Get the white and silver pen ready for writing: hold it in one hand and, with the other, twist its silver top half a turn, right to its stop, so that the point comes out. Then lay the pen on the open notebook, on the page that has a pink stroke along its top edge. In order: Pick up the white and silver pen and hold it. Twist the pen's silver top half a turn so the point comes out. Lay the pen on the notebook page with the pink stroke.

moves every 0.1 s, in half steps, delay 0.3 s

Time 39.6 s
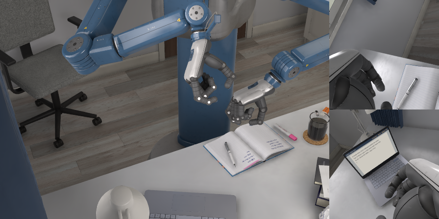C537 R544715553566568468429542443025t523534654i524599657m509562605r486558594l470555584e423701602 L569773584495595470600503491012t524458655i525409657m509438606r486443594l470445585e694696651

done
